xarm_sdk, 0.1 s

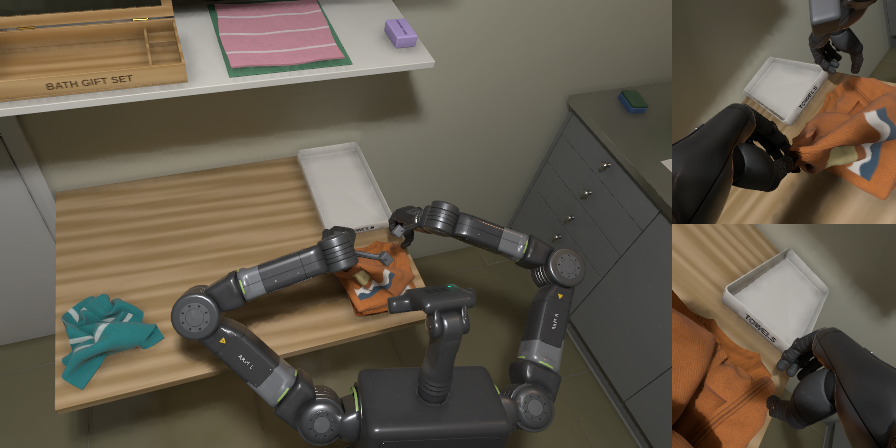R 588 -21 112, 0 0 -100, 94 35 0, 33, tips 15 24 124, 21 72 125, 4 73 125, -12 74 122, -27 76 110. L 465 152 187, 8 -2 -100, -98 19 -8, 0, tips 14 -45 121, 20 -58 125, 4 -55 124, -13 -52 122, -28 -54 109. Base. Camera -282 319 1244, 63 -12 -77, -7 -99 9
right.set_servo_cartesian([588.2, -21.4, 111.7, -179.8, 0.1, 110.4])
right.set_gripper_position(294)
right.move_thumb(15.4, 24.4, 123.8)
right.move_index(21.3, 72.2, 125.2)
right.move_middle(3.8, 73.0, 125.3)
right.move_ring(-12.4, 74.2, 121.7)
right.move_little(-27.3, 76.3, 109.6)
left.set_servo_cartesian([465.5, 152.5, 187.0, -175.4, -0.1, -101.2])
left.set_gripper_position(0)
left.move_thumb(14.4, -45.3, 121.5)
left.move_index(19.7, -58.2, 125.1)
left.move_middle(3.9, -54.8, 123.8)
left.move_ring(-12.6, -52.0, 121.8)
left.move_little(-27.7, -54.2, 109.4)
base.move(0.0, 0.0, 0.0)

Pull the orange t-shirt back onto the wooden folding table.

right.set_servo_cartesian([589.7, -15.5, 94.5, -179.8, 0.1, 108.9])
right.set_gripper_position(336)
right.move_thumb(15.4, 20.1, 124.3)
right.move_index(21.3, 72.9, 125.2)
right.move_middle(3.7, 73.5, 125.3)
right.move_ring(-12.4, 73.3, 121.7)
right.move_little(-27.3, 76.1, 109.6)
left.set_servo_cartesian([465.4, 152.4, 187.1, -175.4, -0.1, -101.2])
left.move_thumb(18.2, -66.1, 110.6)
left.move_index(19.9, -42.0, 118.6)
left.move_middle(4.6, -50.7, 121.1)
left.move_ring(-12.6, -51.9, 121.8)
left.move_little(-27.6, -54.1, 109.4)
base.move(0.0, -0.1, 0.0)
